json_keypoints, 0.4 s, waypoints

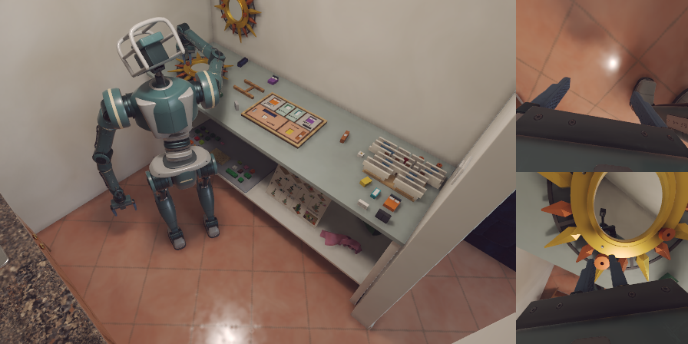R 606 -249 927, 1 1 -100, -36 -93 -1, 25. L 95 375 295, -1 1 -100, 0 -100 -1, 110. Base. Camera -1249 126 1996, 59 -29 -75, -40 -91 4
{"right": {"points": [604.9, -249.4, 1047.4, 614.1, -227.5, 927.6, 597.7, -269.7, 927.2]}, "left": {"points": [96.2, 373.6, 414.9, 95.5, 309.9, 294.2, 95.3, 439.9, 295.6]}, "base": [0.0, 0.0, 0.000]}

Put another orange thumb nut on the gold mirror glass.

{"right": {"points": [607.5, -250.3, 1039.5, 614.1, -233.6, 919.6, 601.6, -265.8, 919.4]}, "left": {"points": [96.4, 373.5, 414.7, 95.6, 309.8, 294.0, 95.4, 439.8, 295.4]}, "base": [-0.3, -0.1, -0.001]}
